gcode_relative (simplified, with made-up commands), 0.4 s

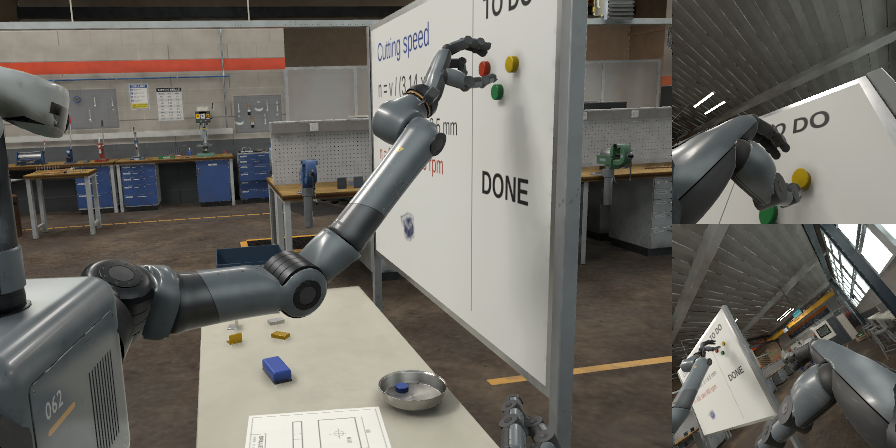R 498 -107 1228, -1 99 -11, 91 6 42, 96, tips 17 -13 122, 29 106 123, 6 107 125, -18 107 121. L 705 584 1602, 98 18 3, 11 -47 -87, 47, tips 17 -15 123, 26 -79 125, 6 -78 125, -13 -40 67. Camera 384 -587 1523, 2 98 -18, 100 -3 -4

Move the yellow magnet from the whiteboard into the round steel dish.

T2 G91 G1 X23.3 Y5.5 Z-0.4 A0.0 B0.0 C0.2 S46.6
